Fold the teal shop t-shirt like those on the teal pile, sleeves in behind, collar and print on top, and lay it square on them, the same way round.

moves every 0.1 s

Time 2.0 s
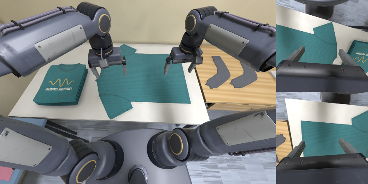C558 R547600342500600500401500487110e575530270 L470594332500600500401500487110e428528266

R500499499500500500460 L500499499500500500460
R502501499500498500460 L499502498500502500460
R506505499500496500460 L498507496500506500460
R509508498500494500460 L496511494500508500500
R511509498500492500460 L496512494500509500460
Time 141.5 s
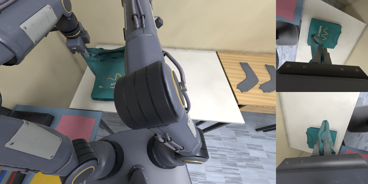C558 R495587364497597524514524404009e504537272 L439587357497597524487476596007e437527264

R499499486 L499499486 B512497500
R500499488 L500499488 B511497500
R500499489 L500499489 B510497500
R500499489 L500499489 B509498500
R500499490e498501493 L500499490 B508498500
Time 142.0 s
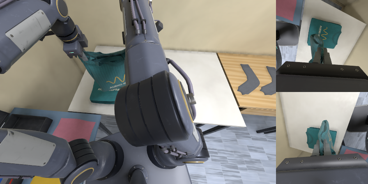C558 R495587359497597524513524404009e505535267 L438587351497597524487476596007e432526259

R500499492 L500500491 B507499500
R501500493 L500499493 B506499500
R501500494 L500499494 B505499500
R501499495 L501499495 B504499500
R501499496 L501499496 B503499500
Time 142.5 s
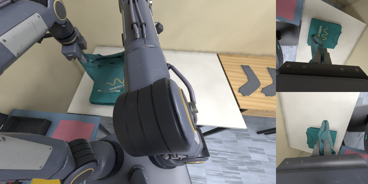C558 R495587356497597524513524404009e505535264 L438587348497597524487476596007e430527257

R500499497 L500499497
hold
R501499498
L501499499
hold
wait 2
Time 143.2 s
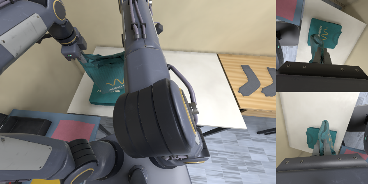C558 R494587356497597524514524404009e505535264 L438587348497597524487476596007e430527257

hold
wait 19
Re511494502
Re523488504
Re529487505
Re529488507
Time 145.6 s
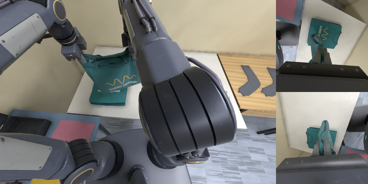C558 R494587356497597524514524404009e513531265 L438587348497597524487476596007e430527256

Re529489508
Re528491509
Re526493510
Re525495511
Re524496512
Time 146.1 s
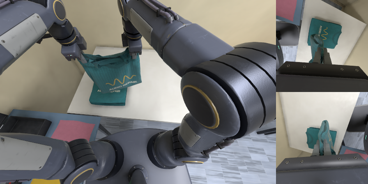C558 R494587356497597524514524404009e528527270 L438587348497597524487476596007e430527256

Re522497512
Re518498510
R499500497 L499499498
R496500495499500500500e504500503 L496500497
R493500493499501500500 L493500495499501500500
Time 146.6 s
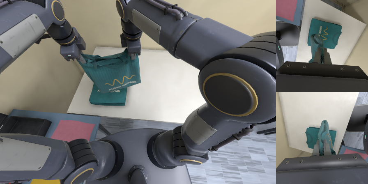C558 R493587355497597523513524404009e536526274 L437587347497597524487476596007e429527256

R491499492499502500500 L490500495498502500500
R488500489498501500500 L487500494498502500500
R486501487498502500500 L485501492499502500500
R484501484498502500500 L482502491498502500500
R482502483497502500500 L480503490497503500500
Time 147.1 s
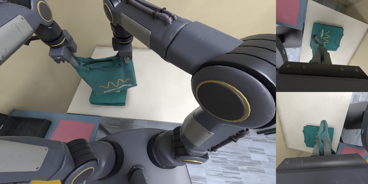C558 R486588349498598521510521403009e533526273 L430588345498598521490479597007e426527254

R480504482497503500500 L479504490497503500500
R478506482497504500500 L478506490498503500500
R478508481497504500500 L477509489497503501500
R479511481497503500500 L478512489497504501500
R480513482497503500500 L480514490497504500500
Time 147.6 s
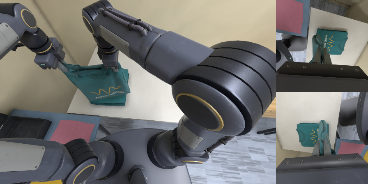C558 R473593339500599515503515401009e526528271 L416594339499599515498485599007e423528252

R482515483497503500500e484504496 L482516491497503500500
R484518485497503500500e484504496 L485519492497503500500
R487520487497504501500e486504498 L488521493498503500500
R491521490497503501500 L491521495498503501500
R494521492497503500500 L495519496498503501500
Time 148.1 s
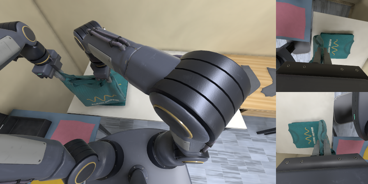C558 R465604332500599510497510401009e518530270 L409605336500599510504490599007e424528255

R496519495497503500500 L498517497498502500500
R498516496498502500500 L499514498498502500500
R500513497 L500512498
R501510498499501501500 L501509498499501500500
R502507498 L501505499499501500500
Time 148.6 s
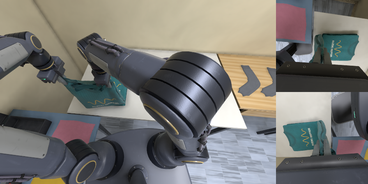C558 R464612331500600507493507400009e515531271 L408613335501600507507493600007e425528259

R501503499499501500500 L501502499
R501501499
hold
L502499499
hold
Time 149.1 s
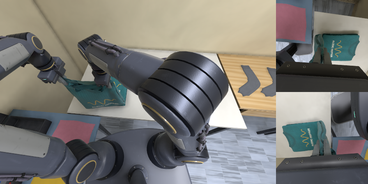C558 R464613331501600507493507400009e514532272 L408613335500600507507493600007e426528259

hold
L501499499
R502498499 L502499499
hold
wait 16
R500499506 L500499506
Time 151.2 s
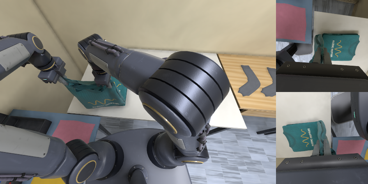C558 R464613331501600507493507400009e515532271 L408613335500600507507493600007e426528259

R499499513499500500500 L499498513499501500500
R500499518497500501500 L500498518498501500500
R502499521497501501500 L502499520498500501500e515503528
R504499523497501500500 L503499522497500501500
R504500524497500501500 L504499524497500500500
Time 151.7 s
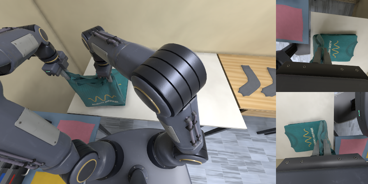C558 R464613342501600503492503400009e511535280 L408613345500600503507497600007e432529273

R503502526496500501500e491511523 L503502527496500500500
R503504527495500500500 L503504528496500501500
R503508528495500500500 L504508528495500501500
R504510527495500501500 L504510527494500500500
R504512527494500501500 L503512526494500500500
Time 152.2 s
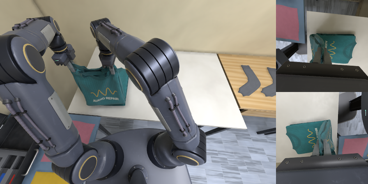C558 R465616355500600495493495400009e507542295 L409616359499600495507505600007e436538293

R503514525494500501500 L503514525495500501500
R503515522495500501500 L503514522495500501500
R503514519495500501500 L503513520495500501500
R503514518495500501500 L502514518496500500500
R502513516496500501500 L502514515496500500500
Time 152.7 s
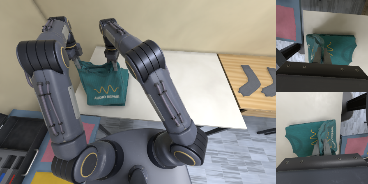C558 R466624368499599485493485401009e504554311 L410624372499599484507516598007e437551310

R502512512496500500500 L502512512497500500500
R502510510497500500500 L502510510497500500500
R502505505 L501505505
hold
L501498498
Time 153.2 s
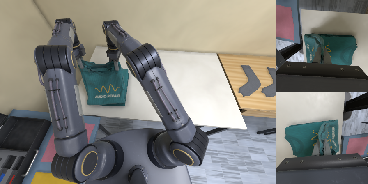C558 R466629374498598480493480402009e504560317 L410629378499598479507521598007e436559316

R501499499499500500500
hold
hold
R501499498
hold
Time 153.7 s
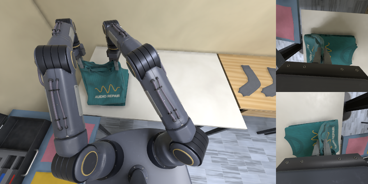C558 R466629374499598479493479402009e504561317 L410629378499598479507521598007e436559316

hold
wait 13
R501499498 L501499498
R501499497 L501499497 B502500500
R501499495 L501499495 B503499500
R501499495 L500499495 B505499500
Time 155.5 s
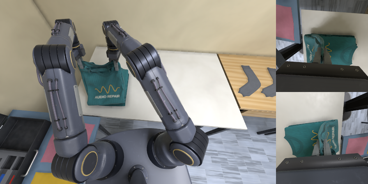C558 R466629373499598479493479402009e504560317 L410629377499598479507521598007e437558316

R501499493 L501499493 B506499500
R500499491 L500498492 B507498500
R500499490 L500498490e505495496 B508498500
R501499489 L501499489e505494496 B509498500
R501499488e497494491 L500499488 B511498500
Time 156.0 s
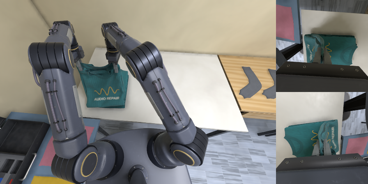C558 R466629368498598479493479402009e504557313 L410629372499598479507521598007e438554313

R500499487 L500499487 B512497500
R500499486 L500499486 B513497500
R500499486 L500499486 B513497500
R499499484 L500498484 B514497500
R500499483 L500498484 B514497500
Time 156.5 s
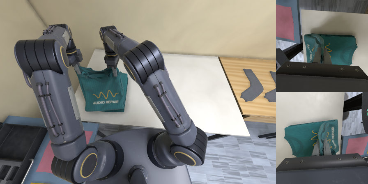C558 R465629361499598479493479402009e503552307 L409629365499598479507521598007e438549307

R500498483 L499499483 B515496500
R500499484 L499499483 B516496500
R500499483 L500499483 B516497499
R499499483 L500499483 B516497499
R499499482 L499499483 B516496500
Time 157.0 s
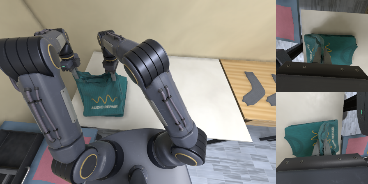C558 R464629352499598479493479402009e505547300 L408629356499598480507520598007e437543300

R500499482 L500498483 B516496500
R501499483 L500499483 B516497500
R500499483 L499499483 B516497500
R499499485 L499499484 B515496500
R500499485e499496489 L500498484 B514496500
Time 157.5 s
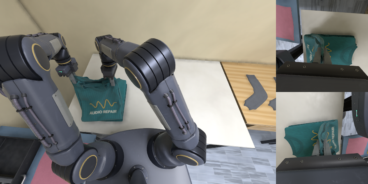C558 R464629343499598479493479402009e506543295 L407629347499598479507521598007e436538294

R501499484 L501498484e502495492 B514497500
R500499485 L500499486 B513498500
R499499487 L499499487 B512498500
R499499487 L499499487 B511497500
R500499488 L500499488 B511497500
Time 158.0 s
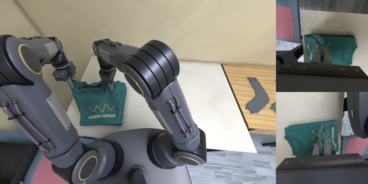C558 R463629337499598479493479402009e506540291 L407629341499598479507521598007e436535289

R501499490 L501499490 B509498500
R501499491 L501499491 B508498500
R501499492 L500499492 B507498500
R501499493 L501498494 B506499500
R500499495 L501499495 B504499500
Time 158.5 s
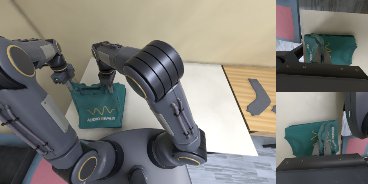C558 R463629333499598479493479402009e507539288 L406629337499598479507521598007e435534285

R500499497 B502500500
R501499497 L501499497
hold
hold
hold
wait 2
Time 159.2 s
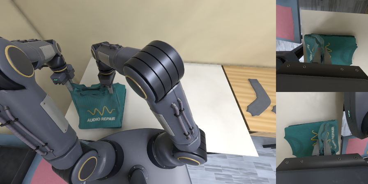C558 R463629332499598479493479402009e507539288 L406629336499598479507521598007e435533285

hold
hold
R501503503496500501500 L501502503496500501500
R501507507492500501500 L501506507492500501500
R502510511489500501500 L501509511489500501500
R503510511488500501500 L501510511488500501500
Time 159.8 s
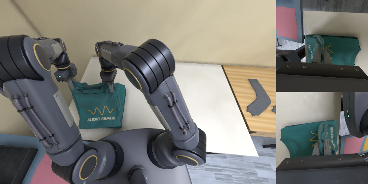C558 R463633336498594467494467406009e506543295 L406632340498594467507533594007e437538294

R503511511488500501500 L502511511488500501500
R502512511488500501500 L502512512488500501500
R502514512487500501500 L502514513488500501500
R502516514487500501500 L502516514488500501500
R502517515488501501500 L502516514488500501500
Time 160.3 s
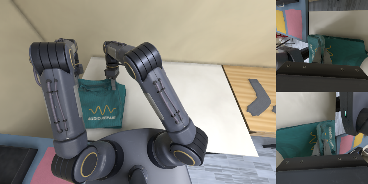C558 R463641343496584446494446416008e503556312 L407641347496584446506554584007e439554313

R502517514489501501500 L503517514489500501500
R503518514489500501500 L503519514489500501500
R503519514489500501500 L502519514489500501500
R502520514490500501500 L502520514491500501500
R502520514492500501500 L502520514493500501500
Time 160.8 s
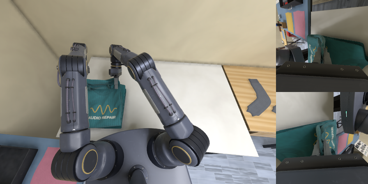C558 R464652352495572431495430428008e503577327 L408652356495572431505570572006e437577327

R502520512495500501500 L502520512495500500500
R502519511 L502519511
R502519511501500500500 L502519510501500500500
R502519510503500500500 L502518510503500500500
R502517508504500500500 L502517509504500500500
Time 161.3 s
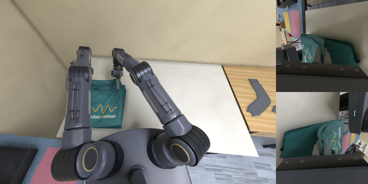C558 R464663358495572431495430428008e503594334 L408663363495571430505570571006e434596332

R502516508504500500500 L501517507505500500500
R502516507505500500500 L501515506505500500500
R502514505505500500500 L502513505505500500500
R502512504505500499500 L502512504505500500500
R502510502505501499500 L501510503505500500500
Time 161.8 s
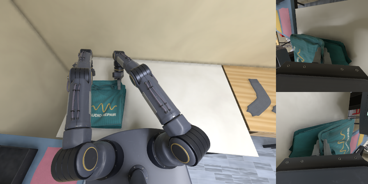C558 R465671362496578437494437423009e503598334 L409671366495578437505563577006e433600332

R501506500
R501501500 L501500499
L501499499501500500500
hold
L501499498
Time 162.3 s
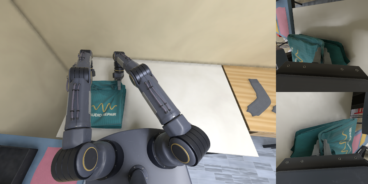C558 R465672363495579438494438422009e503598334 L408672367496579439505561579006e433598332

hold
hold
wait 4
R501500498501500500500 L501500500501500500500
R501501498502500500500 L501500502502500500500
R501501499502500500500 L501501504503500500500
